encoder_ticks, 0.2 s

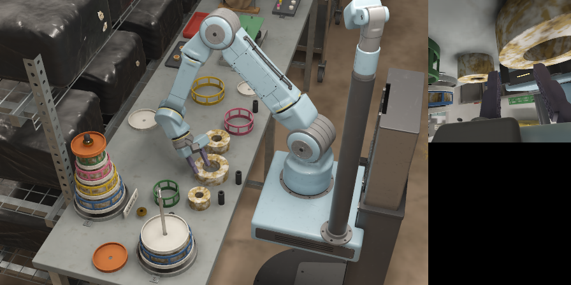R joints 16 42 22 120 -9 58 14, 399 60 63, -50 28 -82, -50 -87 0, 38. Torso joints 514. Base. Camera -85 1289 1382, 24 -70 -68, -95 -30 -3
2229,2526,2293,3418,1940,2705,2204,38,514,0,0,2048

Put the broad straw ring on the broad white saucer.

2223,2544,2288,3425,1948,2675,2211,38,514,0,0,2048
